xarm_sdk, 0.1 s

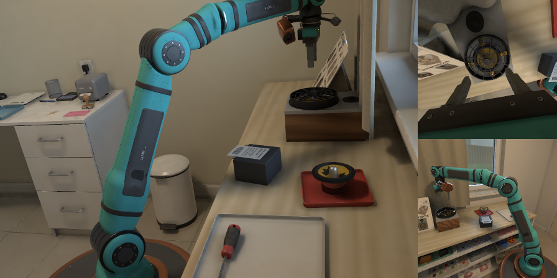R 602 600 271, 0 0 -100, -3 -100 0, 77. Camera 740 -870 641, -33 86 -39, 94 30 -13
arm.set_servo_cartesian([602.3, 599.9, 270.6, 180.0, 0.2, -1.8])
arm.set_gripper_position(595)

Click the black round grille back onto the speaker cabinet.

finish()
